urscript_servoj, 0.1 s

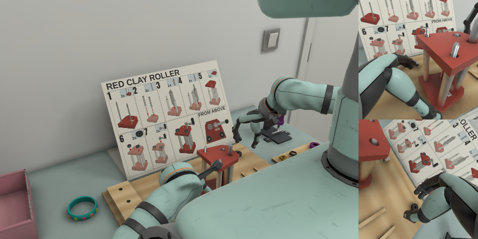R joints 29 71 -29 108 81 -65 36, 482 -326 116, -2 1 -100, 94 33 -1, 38, tips 13 14 105, 18 65 105, 4 64 105. L joints 38 9 -54 96 27 -68 107, 436 -144 69, 0 -67 -75, -100 -1 0, 81, tips 13 18 99, 18 -96 100, 3 -97 102. Torso joints 322. Base. Camera -91 240 614, 76 -45 -48, -51 -86 0
servoj([0.4976, 1.2372, -0.5129, 1.8813, 1.4210, -1.1415, 0.6312]) # right
rq_move(136) # right
set_thumb([0.013, 0.014, 0.105]) # right
set_index([0.018, 0.065, 0.105]) # right
set_middle([0.004, 0.064, 0.105]) # right
servoj([0.6622, 0.1563, -0.9392, 1.6731, 0.4660, -1.1856, 1.8680]) # left
rq_move(0) # left
set_thumb([0.013, 0.018, 0.099]) # left
set_index([0.018, -0.096, 0.100]) # left
set_middle([0.003, -0.097, 0.102]) # left
set_torso([0.322])
set_base([0.000, 0.000, 0.0000])

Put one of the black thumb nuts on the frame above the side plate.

servoj([0.5342, 1.1381, -0.5497, 1.7500, 1.2649, -1.1508, 0.7562]) # right
set_thumb([0.013, 0.014, 0.104]) # right
set_index([0.018, 0.064, 0.106]) # right
servoj([0.6618, 0.1566, -0.9389, 1.6743, 0.4664, -1.1861, 1.8681]) # left
set_thumb([0.013, 0.018, 0.100]) # left
set_index([0.018, -0.097, 0.100]) # left
set_middle([0.003, -0.097, 0.101]) # left
set_base([0.000, 0.000, 0.0001])
